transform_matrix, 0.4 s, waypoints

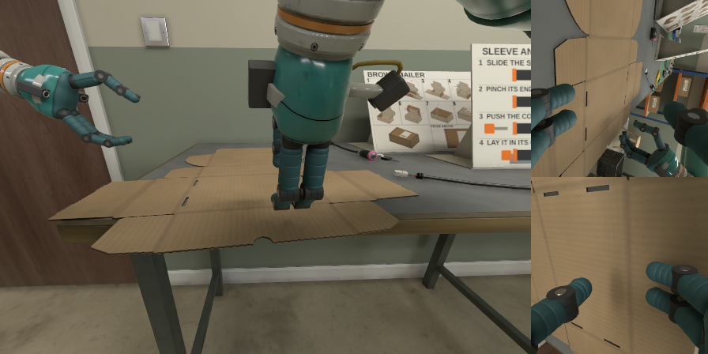R 414 -45 859, 53 5 -84, -84 -6 -54, 43, tips 0 -31 145, 12 29 147, -12 29 146. L 595 242 922, 11 -91 -40, 6 -40 92, 70, tips 0 44 145, 12 -43 147, -12 -43 147. Base. Head -4 20. Camera 187 -7 942, 94 -6 -34, -7 -100 0
right matrix: 0.074 -0.842 0.535 0.414 -0.997 -0.059 0.046 -0.045 -0.007 -0.536 -0.844 0.859; gripper: 0.043; thumb: 0.000 -0.031 0.145; index: 0.012 0.029 0.147; middle: -0.012 0.029 0.146
left matrix: 0.992 0.062 0.113 0.595 0.128 -0.397 -0.909 0.242 -0.011 0.916 -0.401 0.922; gripper: 0.070; thumb: 0.000 0.044 0.145; index: 0.012 -0.043 0.147; middle: -0.012 -0.043 0.147
base: 0.000 0.000 0.000
head: -0.068 0.350

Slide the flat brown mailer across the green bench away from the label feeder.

right matrix: 0.074 -0.847 0.527 0.358 -0.997 -0.059 0.046 0.000 -0.008 -0.529 -0.849 0.830; gripper: 0.044; index: 0.012 0.030 0.147; middle: -0.012 0.030 0.146
left matrix: 0.995 0.040 0.089 0.614 0.097 -0.320 -0.942 0.237 -0.009 0.947 -0.322 0.909; thumb: 0.000 0.045 0.146
